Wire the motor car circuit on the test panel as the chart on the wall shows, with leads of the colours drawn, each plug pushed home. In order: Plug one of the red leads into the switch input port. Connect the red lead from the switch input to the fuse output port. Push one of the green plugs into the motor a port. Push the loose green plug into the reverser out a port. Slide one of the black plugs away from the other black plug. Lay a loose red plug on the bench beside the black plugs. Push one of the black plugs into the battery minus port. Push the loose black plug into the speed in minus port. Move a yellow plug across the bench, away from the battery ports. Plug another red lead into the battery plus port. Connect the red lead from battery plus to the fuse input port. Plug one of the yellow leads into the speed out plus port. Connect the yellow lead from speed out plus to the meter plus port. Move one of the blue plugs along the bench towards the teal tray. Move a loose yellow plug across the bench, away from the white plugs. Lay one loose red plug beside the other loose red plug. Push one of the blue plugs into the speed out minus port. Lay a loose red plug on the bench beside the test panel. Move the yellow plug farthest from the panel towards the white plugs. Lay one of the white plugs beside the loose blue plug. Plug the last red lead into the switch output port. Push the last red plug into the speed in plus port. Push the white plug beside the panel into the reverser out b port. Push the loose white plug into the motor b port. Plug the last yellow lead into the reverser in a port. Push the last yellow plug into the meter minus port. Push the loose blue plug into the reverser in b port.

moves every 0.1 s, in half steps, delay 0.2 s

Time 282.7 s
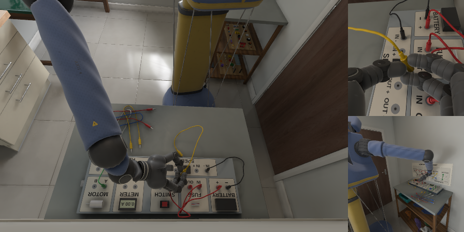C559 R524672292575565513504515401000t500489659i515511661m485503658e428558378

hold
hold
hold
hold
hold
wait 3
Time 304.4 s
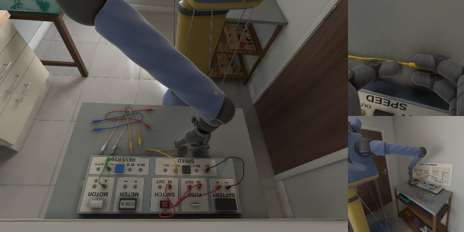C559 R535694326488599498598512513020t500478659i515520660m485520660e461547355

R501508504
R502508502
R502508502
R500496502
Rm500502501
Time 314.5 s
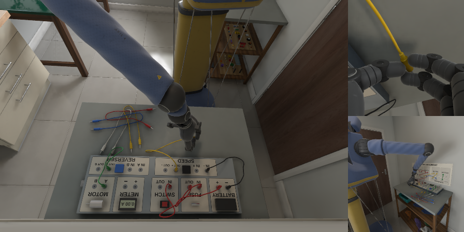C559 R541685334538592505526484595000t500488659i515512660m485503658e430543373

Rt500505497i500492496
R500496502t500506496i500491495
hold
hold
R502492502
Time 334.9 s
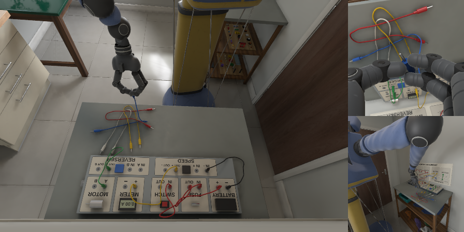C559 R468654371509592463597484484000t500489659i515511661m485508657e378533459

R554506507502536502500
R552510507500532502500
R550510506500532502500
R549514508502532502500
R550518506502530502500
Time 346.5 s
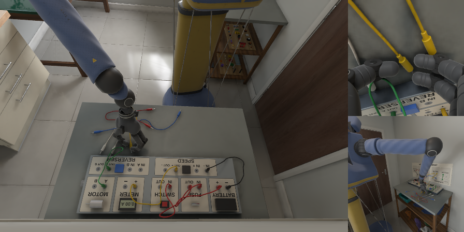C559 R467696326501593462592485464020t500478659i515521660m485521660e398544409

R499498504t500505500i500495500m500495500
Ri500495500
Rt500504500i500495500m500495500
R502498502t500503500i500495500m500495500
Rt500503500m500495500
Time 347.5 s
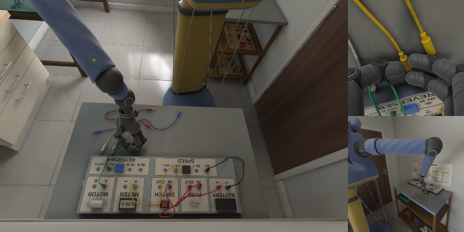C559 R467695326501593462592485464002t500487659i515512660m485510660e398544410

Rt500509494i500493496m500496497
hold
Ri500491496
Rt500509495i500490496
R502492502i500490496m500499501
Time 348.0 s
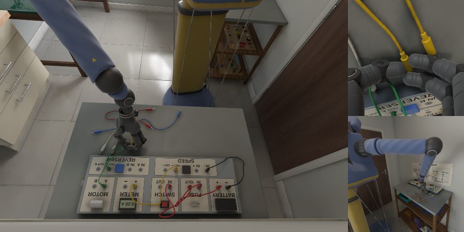C559 R467696326501593462592485464000t500488658i515513660m485506658e398544410

R501484504i500489495
R501474506t500506496i500490495m500501501
R501466508t500504497i500491496m500502502
R501458506i500491495
R501456506
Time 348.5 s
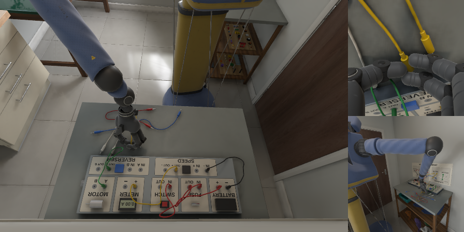C559 R467693327501592462592485464000t500490658i515512660m485504658e397543411

R501470504t500505497m500502501
hold
hold
hold
hold
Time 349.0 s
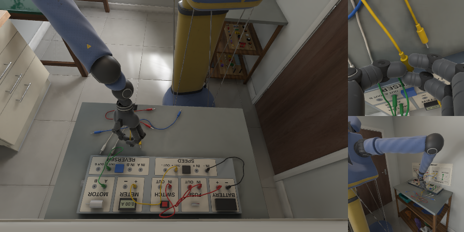C559 R467685328501592462592485464000t500489658i515512660m485505658e394540415

hold
hold
R500496502
hold
hold
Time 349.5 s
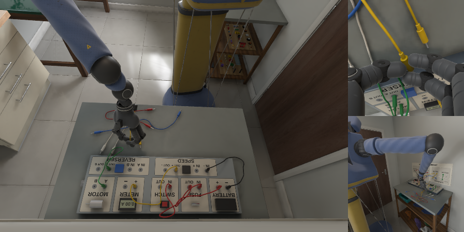C559 R467685328501592462592485464000t500489658i515512660m485505658e394540415

hold
R502496502
R493488505i500491494m500502501
R474474515
R457464523500508500500
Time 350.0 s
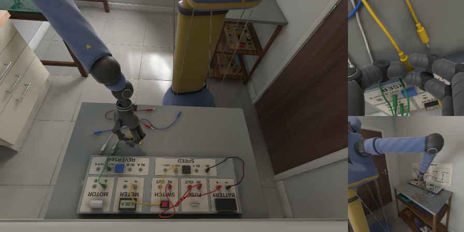C559 R466685328501592462592485464000t500489658i515512660m485506658e394540415

R448462530500528500500
R441468533500546500500m500501502
R439478533500554502500i500490494
R441486535500558502500t500506496i500489493m500500501e495492507
R443492535500560502500t500507495i500488492m500499500
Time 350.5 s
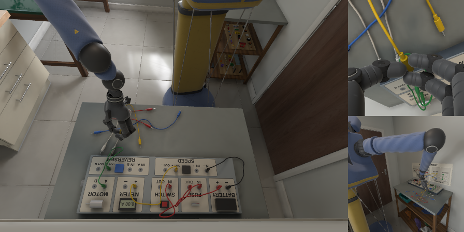C559 R456678333496592462586484452000t500489658i515512660m485506659e388538426

R445494533502560502500
R445498535502560502500
R445500533500562502500m500500501
R449502536502562502500
R451504538502560502500
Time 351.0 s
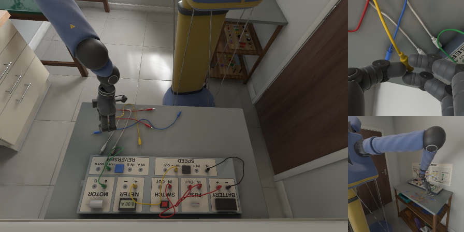C559 R439676342477593470548484414000t500489658i515512660m485505659e388537428

R452506540502560502500e509500479
R454510546502560502500
R455514551499560504500
R456520557502558502500
R460522559502554502500
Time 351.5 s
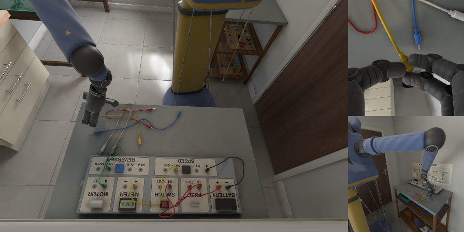C559 R423678353464593490488484402000t500489658i515512660m485505659e389537425

R464526560500542502500
R469532556500520500500m500502502
R476534545
R486536528t500507496i500489492m500503502
R496530512t500506497i500489493
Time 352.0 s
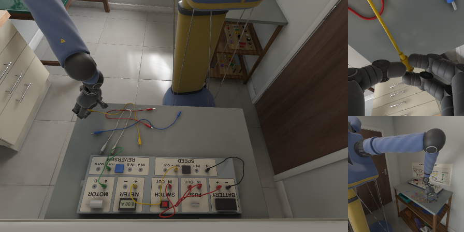C559 R412686369462592505449484415000t500489658i515512660m485505659e388539428

R501514504500500500500t500505497i500490493m500504503
hold
Ri500489493
hold
R500498502
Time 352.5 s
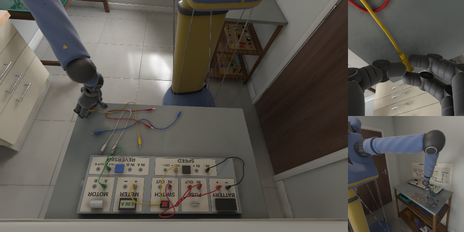C559 R410693372462592506449485415000t500489658i515512660m485505659e388541428

R500502502e505500491
R502506502e506500489
R504506501
R502506502
R502504502
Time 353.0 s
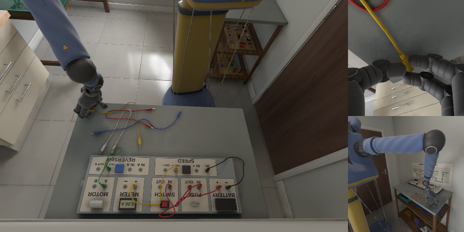C559 R409694373462592506449485415000t500489658i515512660m485505659e388540427

R502504502
R502506502
R502496502t500506497
hold
Ri500488492
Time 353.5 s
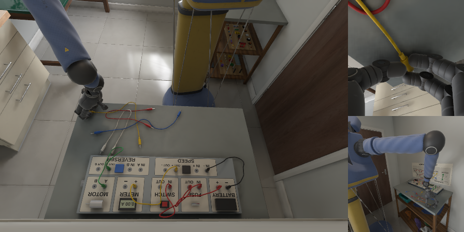C559 R409696373462592506449485415000t500489658i515512659m485505659e389541427

hold
hold
hold
Rt500504498i500492495m500502502
R502496502t500501499i500498499m500501500
Rt500499500i500501500
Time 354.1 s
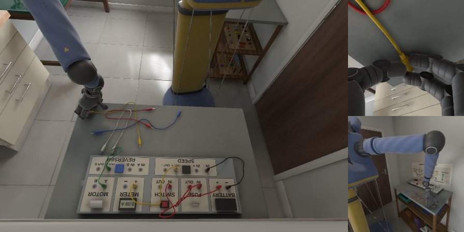C559 R410696373462592506449485415000t500489658i515512660m485505659e388541427

Rt500497500i500503500m500503500
R502496502t500496500i500504500m500504500
Rt500495500i500505500m500508500
Rt500491500i500508500m500513501
R502496502t500492500i500505500
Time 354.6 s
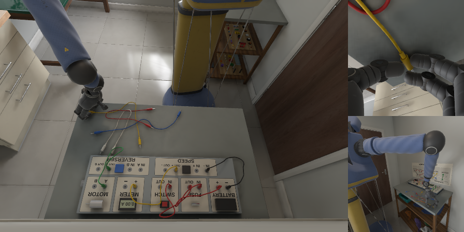C559 R410696373462592506449485415004t500486659i515516660m485509659e388541427

Rm500507501
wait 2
Rm500501500
hold
R502496502
R502494502
R502488502
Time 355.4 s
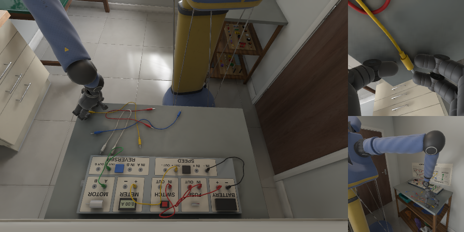C559 R410696373462592506449485415022t500477659i515522660m485521660e388541427

R502482502
R502472502
R502458500
R502442500
R502430502
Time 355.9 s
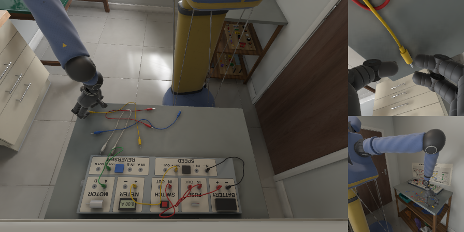C559 R410691373462593506449485415022t500477659i515522660m485521660e387540429

R502424502
R504430502
R502458502
hold
hold
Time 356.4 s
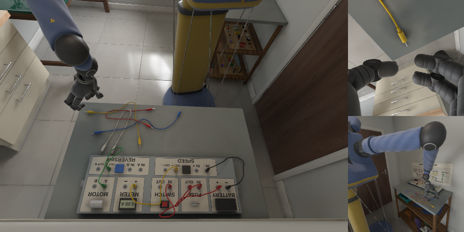C559 R410675373463593505450484415022t500477659i515522660m485521660e384536438

hold
hold
R504472502t500501500i500499500m500499500
R504448502
R501438504
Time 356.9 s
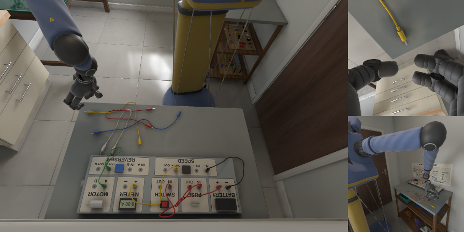C559 R409673373462592506449485415022t500477659i515522660m485521660e384536438

R502440502
R502462500
R504482501
hold
R502494502e500496498
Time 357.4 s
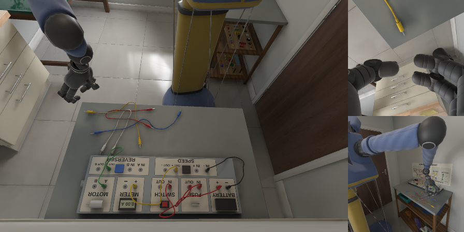C559 R410660372463593505450484415021t500478659i515521660m485521660e382534444

R502492502e500496500
R502490502e498498502
R501492504e498502502
R501492504e498500502
Re498500502
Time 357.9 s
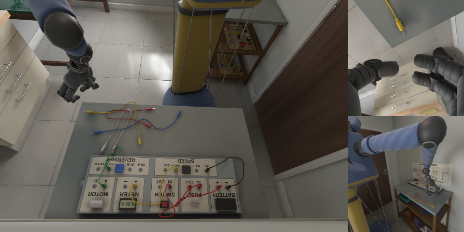C559 R410659372462592506449485415020t500478659i515521660m485521660e382533443

R502494502e498500500
Re502500498
R504496502e500500500
R504496502e498500500
R502494502e498500502
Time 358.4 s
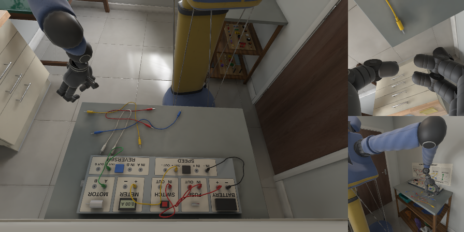C559 R410658373462592506449485415020t500478659i515521660m485521660e382533444

R502494500e498500502
Re498500500
Re498500500
Re498500502
Re498500502
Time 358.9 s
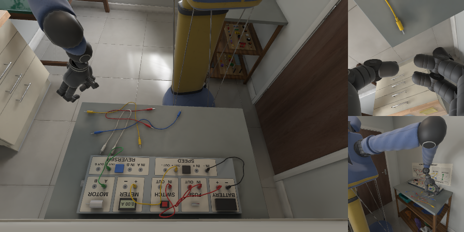C559 R410658372462592506449485415020t500478659i515521660m485521660e382533443

Re498500502
Re498500502
Re498500502
Re498500502
Re498500502
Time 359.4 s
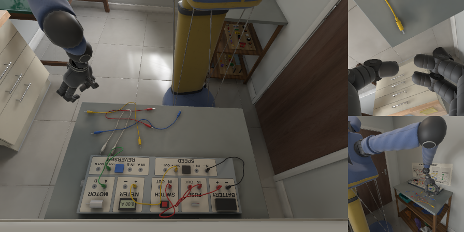C559 R410658372462592506449485415020t500478659i515521660m485521660e382533443

Re498500502
Re498500502
Re498500502
Re498500502
Re498500502
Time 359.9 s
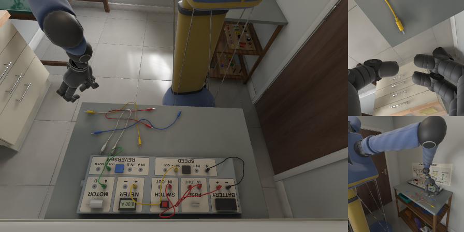C559 R410658372462592506449485415020t500478659i515521660m485521660e382533443

Re498500502
Re498500502
Re498500502
Re498500502
Re498500502
